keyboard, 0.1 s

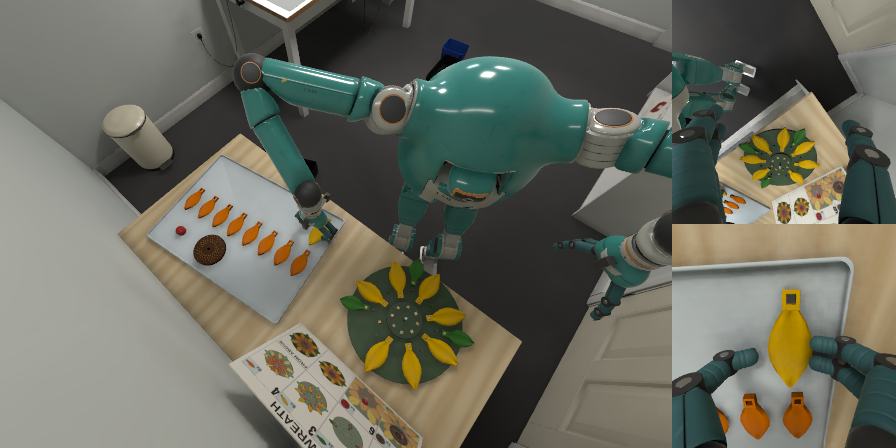R -107 918 411, 0 100 0, 85 0 -53, 50, tips 0 -34 131, 12 33 132, -12 33 132. L 476 652 173, 1 100 0, 13 0 -99, 126, tips 0 75 145, 12 -74 147, -12 -74 147. Base. Camera 1711, -4 90 43, 100 5 0

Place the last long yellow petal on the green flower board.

R> d1 x1
